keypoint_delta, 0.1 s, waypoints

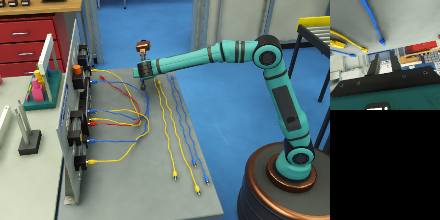R -127 901 1504, -18 57 80, -97 0 -22, 27. Camera 1803, 0 61 79, 100 0 0

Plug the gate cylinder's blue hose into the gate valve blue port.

R500521500499499500499499500
